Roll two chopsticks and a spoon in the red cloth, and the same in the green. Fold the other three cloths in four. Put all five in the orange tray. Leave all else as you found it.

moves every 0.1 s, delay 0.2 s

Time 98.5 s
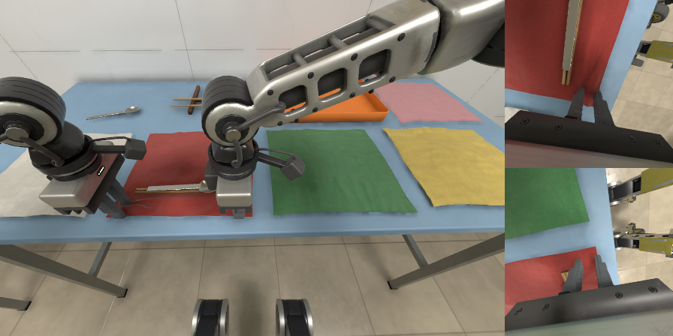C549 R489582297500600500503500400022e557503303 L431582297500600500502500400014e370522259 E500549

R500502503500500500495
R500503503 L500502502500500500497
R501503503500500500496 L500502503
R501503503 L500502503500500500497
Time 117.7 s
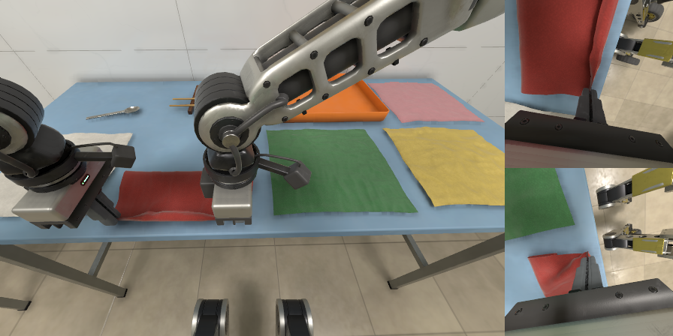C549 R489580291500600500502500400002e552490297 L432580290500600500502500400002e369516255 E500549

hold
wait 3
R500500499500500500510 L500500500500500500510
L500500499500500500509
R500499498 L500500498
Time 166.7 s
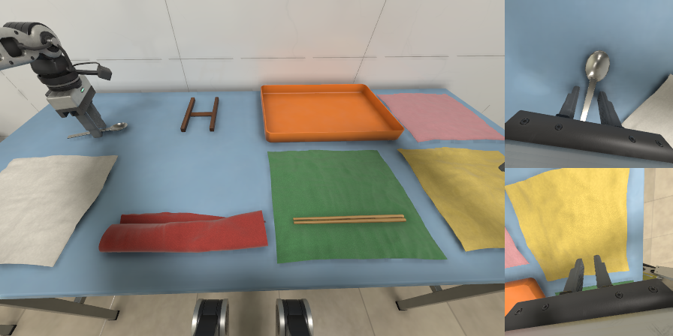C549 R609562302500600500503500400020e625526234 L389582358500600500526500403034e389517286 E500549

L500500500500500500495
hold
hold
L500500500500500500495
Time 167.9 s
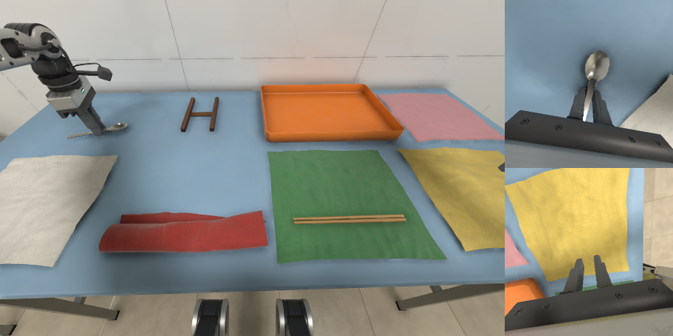C549 R609562302500600500503500400020e625526234 L389582358500600500526500403011e389517286 E500549

hold
L500500500500500500497
L500500500500500500497
L500500500500500500497
L500500500500500500497
L500500500500500500497
L500500500500500500497
L500499500500500500497
L500496500500500500497
L500492500500500500497
L501488500500500500497
L501485499500500500497
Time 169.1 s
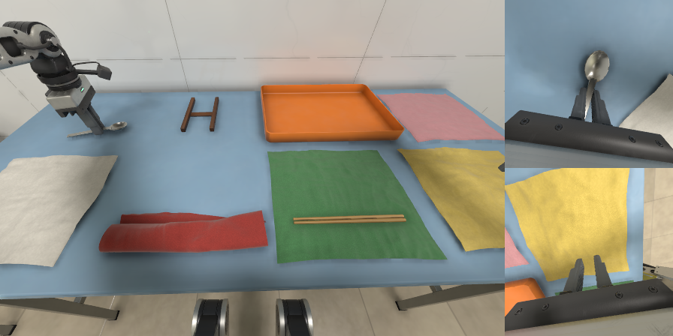C549 R609562302500600500503500400020e625526234 L389581358500600500526500403011e389517286 E500549

L503484498500500500497
L505485497500500500497
L511486494500500500497
L518486489500500500497
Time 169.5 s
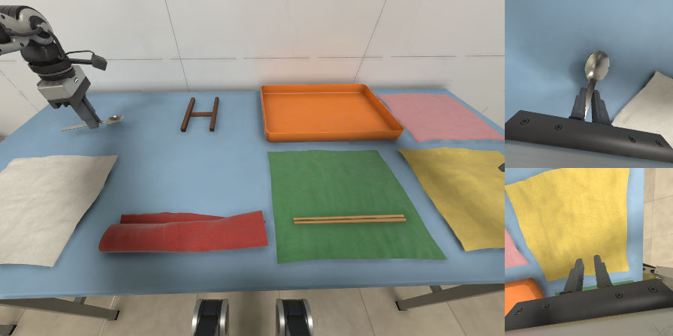C549 R609562302500600500503500400020e625526234 L390574357500600500526500403011e389514285 E500549

L526486485500500500497
L532486482500500500497
L537488480499500500497
L539490479499500500497e497489492
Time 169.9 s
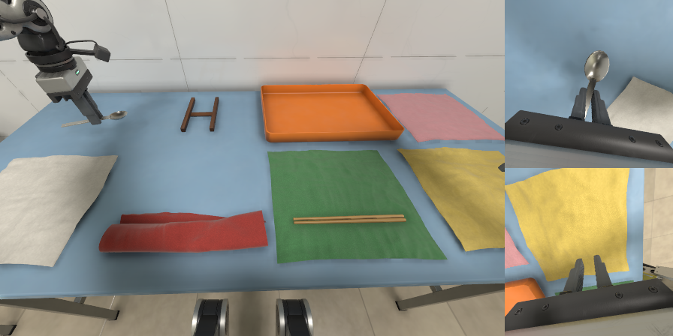C549 R609562302500600500503500400020e625526234 L401568351500600501526501403011e385510281 E500549

L540493479500500499497e499490495
L539496480500500499497
L539498481499501500497
L540499482499503500497
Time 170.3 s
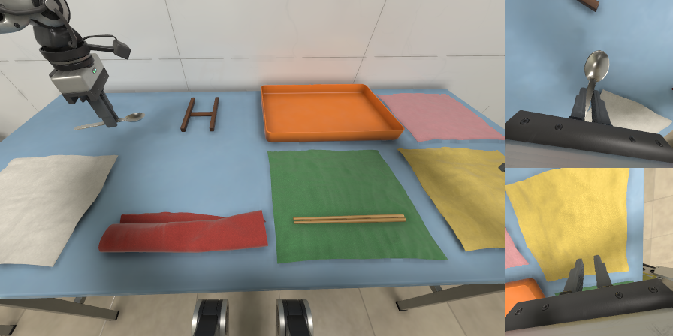C549 R609562302500600500503500400020e625526234 L415565344500600500526501403011e384506278 E500549

L542500482500503499497
L543501482500503499497
L545500481500503500497e514491511
L548500481500503500497e518489513
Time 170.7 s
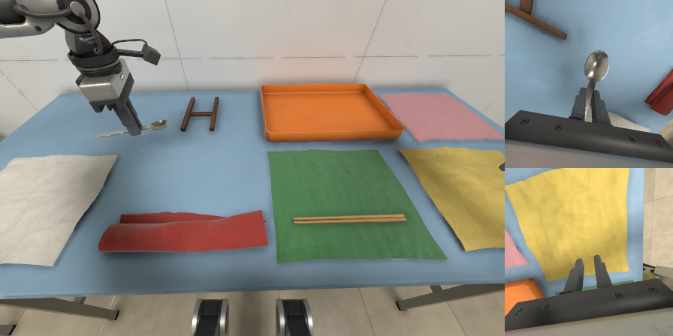C549 R609562302500600500503500400020e625526234 L435565335500600500522500402011e387504281 E500549

L549500481500502500497e521490515
L550501481499502500497e523492516
L551501480500503499497e528492517
L551501480500503499497e531492517
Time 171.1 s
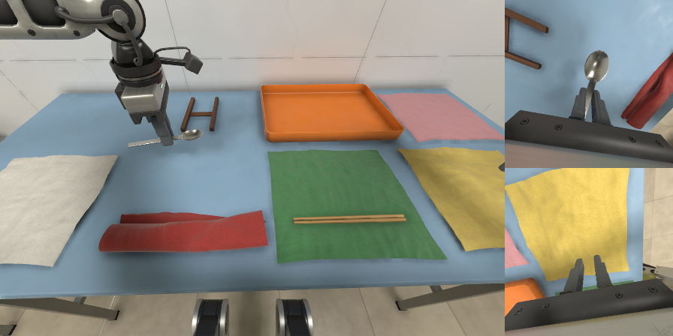C549 R609562302500600500503500400020e625526234 L456565326499600500518500402011e397500287 E500549

L551500481500503499497e534492517
L551501481500503500497
L551501482500503500497
L550501482500503500497
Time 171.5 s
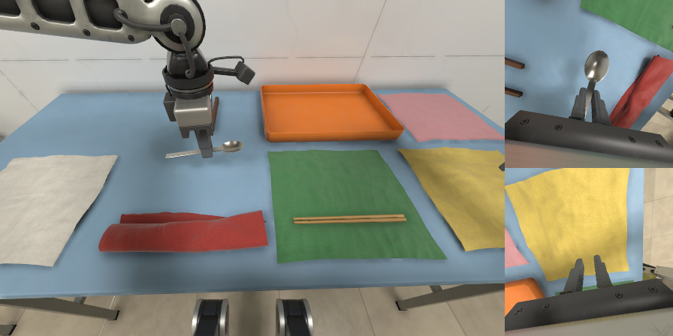C549 R609562302500600500503500400020e625526234 L475565319500600500514500401011e407497293 E500549

L549501482500502499497
L548501482500502499497
L545501483500503499497e542497504
L544501483500503500497
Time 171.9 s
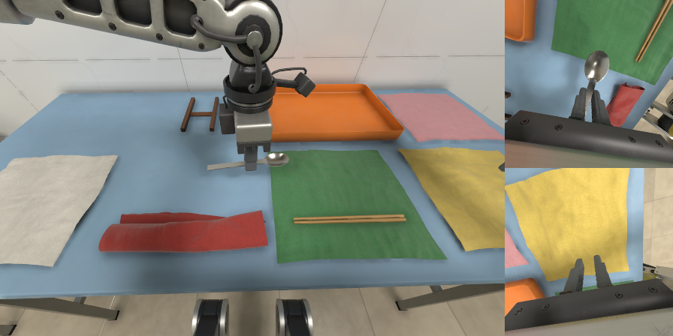C549 R609562302500600500503500400020e625526234 L497566311500600500511500401011e425495298 E500549

L541501484500503500497
L539502484500503500497
L536502485500503499497
L533502486500503499497
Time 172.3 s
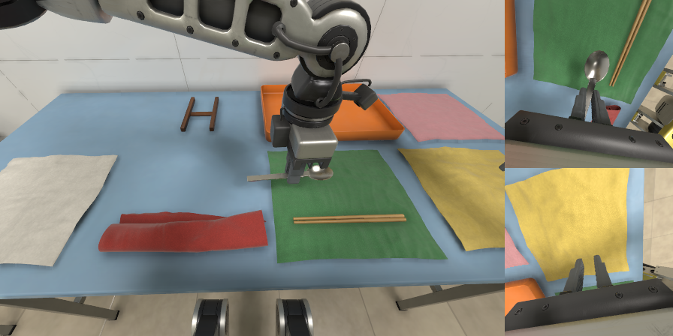C549 R609562302500600500503500400020e625526234 L515566304499600500506500400011e443495300 E500549

L529503487500502499497
L526504487500501500497
L524508488500501500497
L522512489500500500497
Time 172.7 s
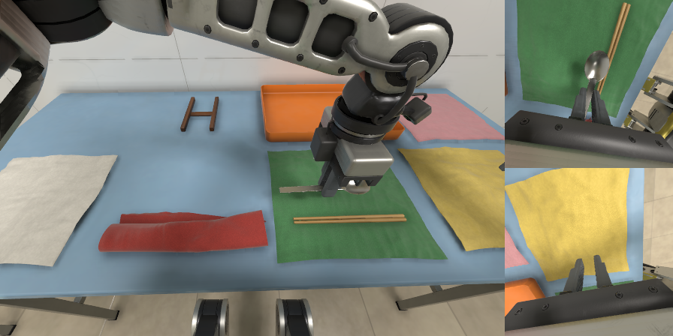C549 R609562302500600500503500400020e625526234 L529567297500600500503500400011e457497298 E500549

L519516490500500499497
L517517491500500499497
L513514493500500500497
L508510495500500500497
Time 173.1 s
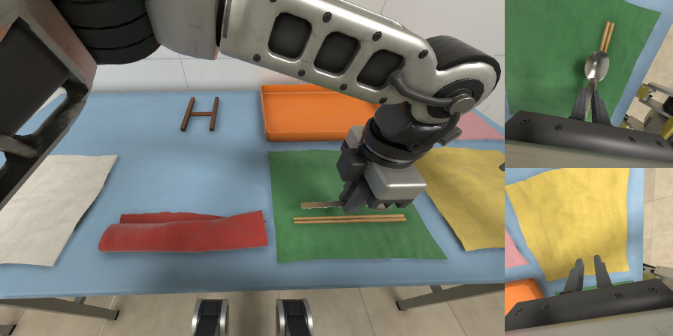C549 R609562302500600500503500400020e625526234 L539574292500600500502500400011e469501296 E500549

L504505498500500500497
L501501499500500500497
L500500500500500500497
L500499500500500500497
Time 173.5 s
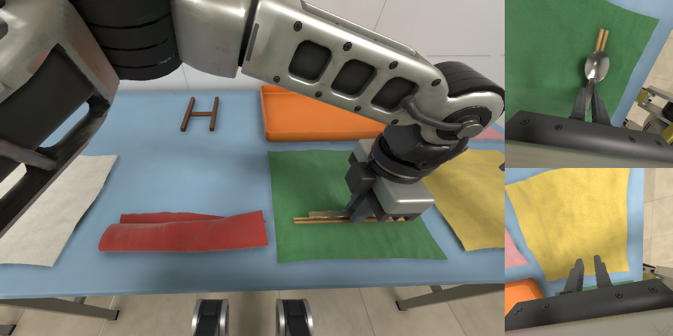C549 R609562302500600500503500400020e625526234 L541577291500600500502500400011e472503295 E500549

L500500500500500500497
L500501500500500500497
L499503500500500500497
L500505500500500500497
L500507500500500500497
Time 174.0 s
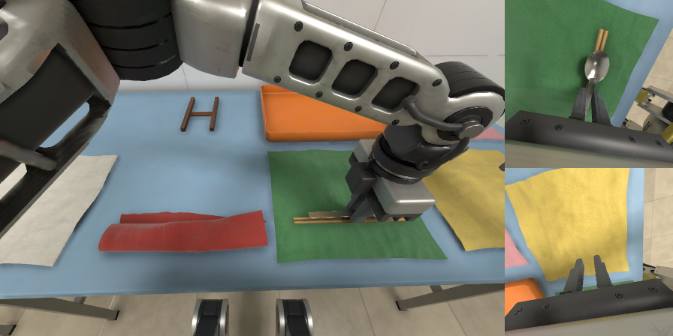C549 R609562302500600500503500400020e625526234 L541577291500600500502500400011e472503295 E500549

L500506500500500500497
L500504500500500500497
L500502500500500500497
L500500501500500500497
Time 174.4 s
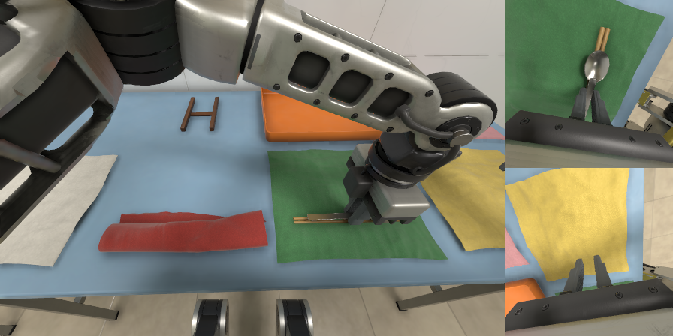C549 R609562302500600500503500400020e625526234 L541579291500600500502500400011e472504295 E500549

L500499501500500499497
L500500500500500499497
L500500500501500500497
L500500500500500501497
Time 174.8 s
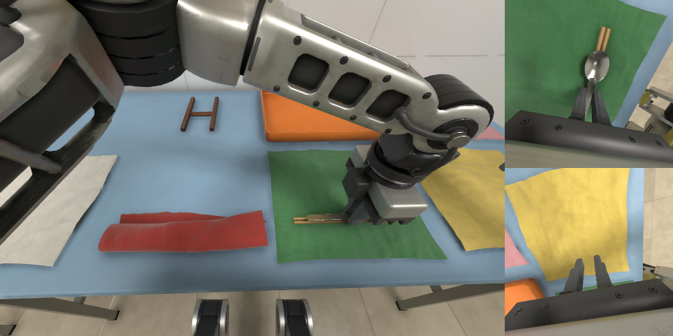C549 R609562302500600500503500400020e625526234 L541579291500600500502500400011e472504296 E500549

L500500500500500500497
L500500500500500500510
hold
hold
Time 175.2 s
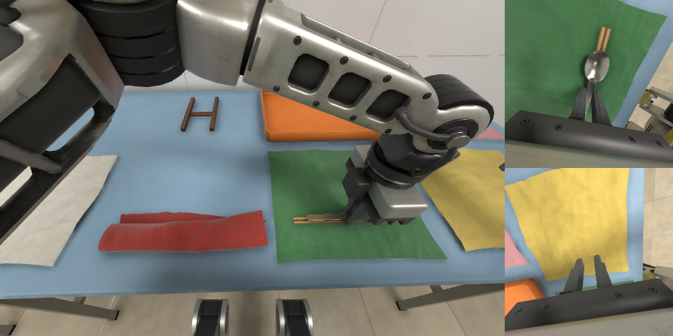C549 R609562302500600500503500400020e625526234 L541580291500600500502500400011e472504295 E500549

hold
hold
hold
L500497500
R499500500 L500493500
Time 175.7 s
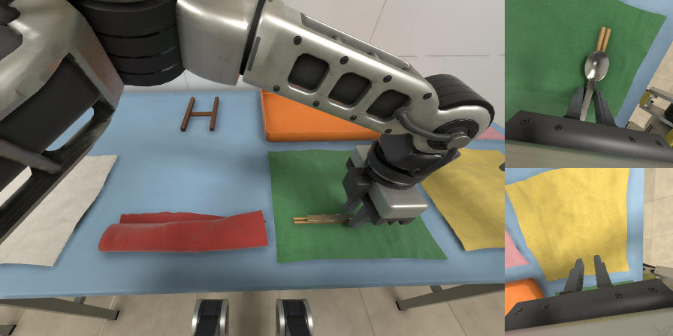C549 R609562302500600500503500400020e625526234 L541579291500600500502500400021e472504295 E500549

R497500500 L499489500
R495500500 L499487499
R493500500 L499488499
R492500500500499500500 L498490500500499500500
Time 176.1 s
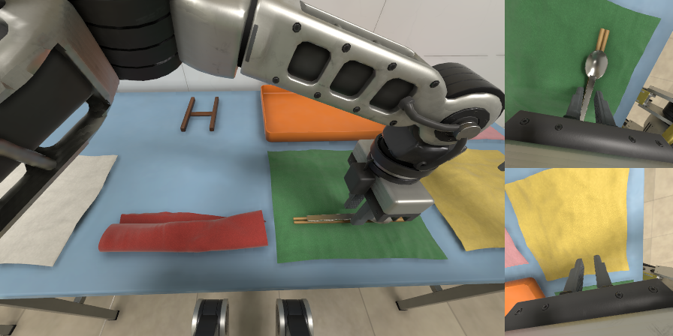C549 R607562302500600500503500400020e625526234 L541575291500600500502500400021e471502295 E500549

R489500501501498500500 L495491501500497500500
R485500502501497500500 L491492501501496500500
R481501502501496500500 L487492502501497500500
R477502503501496501500 L483493503501497500500
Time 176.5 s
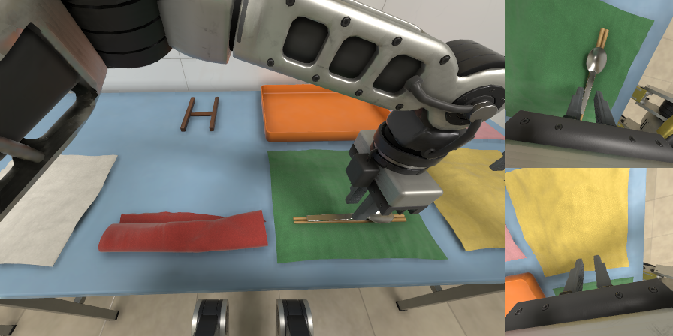C549 R603562302500600501505501400020e625525236 L539571291500600501506501400021e469499295 E500549

R473502504501496501500 L479494504501496500500e481488502
R470502505501496500500 L475494504501496500500
R466503506500497500500e497483516 L471494505501496500500
R462503507501497500500e495479521 L468495506500496501500
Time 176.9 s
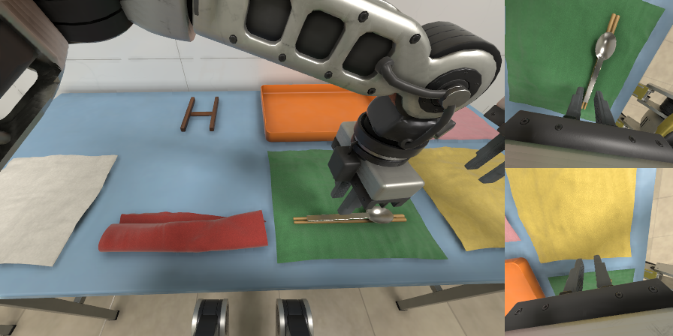C549 R593563304500600502511502401020e625523238 L531569292500600502510502401021e463496296 E500549

R459502507501496500500e493477524 L465496506500496501500
R455504507501496501500 L462496506501496500500
R452504509501496501500 L459497508501497500500
R451504509501496501500 L458498508501497501500
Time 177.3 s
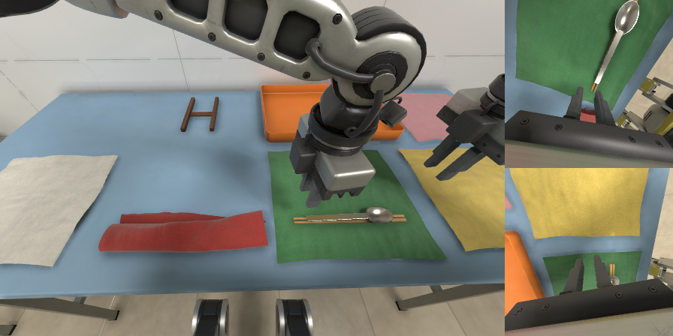C549 R576564307500600503516503401020e623515247 L517567295500600503516503401021e450492297 E500549

R460503507 L466499506500497501500
R471502505500498501500 L476499504
R485500503e491492512 L487500502500499500500
Re497496503
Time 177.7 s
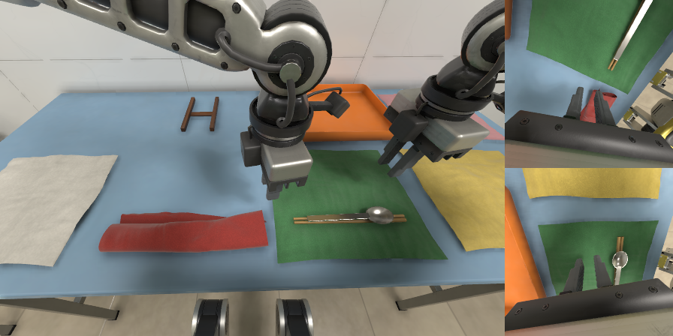C549 R557566310499600504521504402020e614505264 L501566298499600504521504402021e432490297 E500549

R500500500501500500500
hold
hold
B499500499
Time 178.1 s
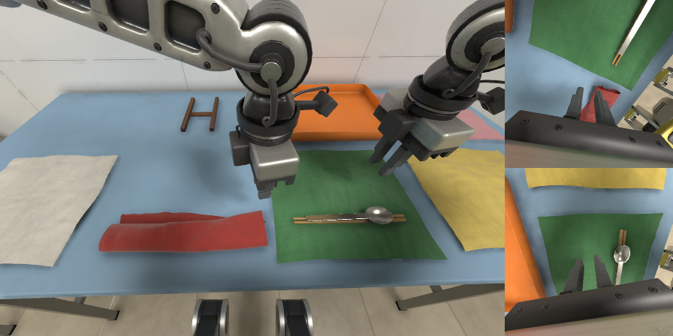C549 R555566310499600504521505402020e614504265 L499566298499600504521504402021e430490297 E500549

B492500489
B479501471
R501499498 L501499499 B466501454
R502499498 B460502446
B462502449
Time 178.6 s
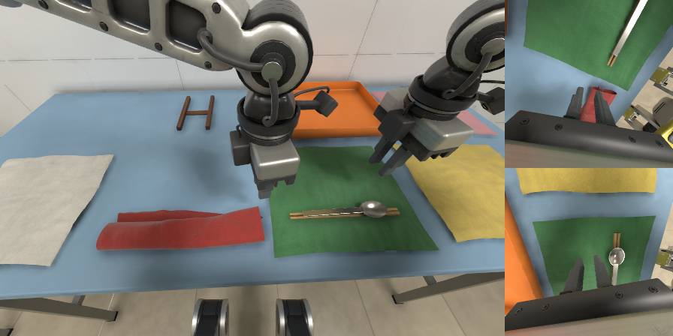C549 R556566310499600504521504402020e614504264 L499566298500600504521504402021e431490296 E500549

B471501460
B485500479
R499501501
R498501502
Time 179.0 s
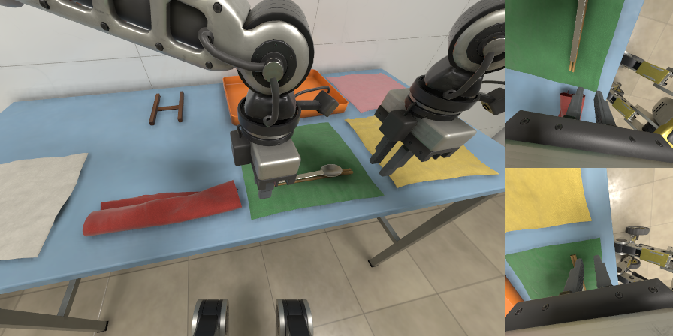C549 R556566310499600505521505402020e614504265 L500566298499600504521504402021e431490297 E500549

R499500501
hold
hold
R500504499 L500504499
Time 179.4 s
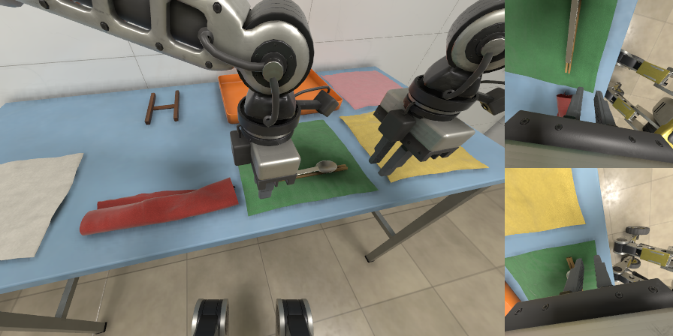C549 R556566310499600505521505402020e614504265 L500566298499600504521504402021e431490297 E500549

R500509498 L500509499
R500515497 L500515498
R499518497 L500518497
R499519497 L500520497
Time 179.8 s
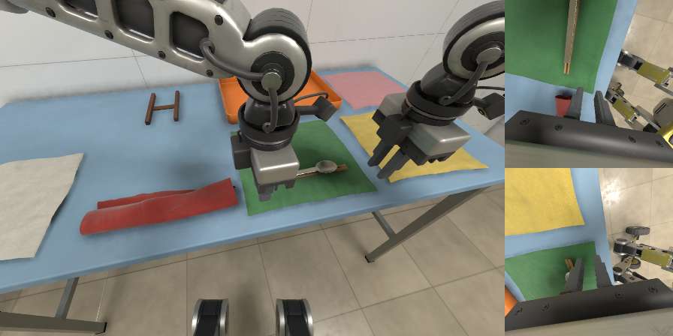C549 R556570310499600504521505402020e614505265 L500569298499600504521504402021e431491298 E500549

R500519497 L500519498
R500515497 L500515498
R500510498 L500510499
R500505499 L500505499
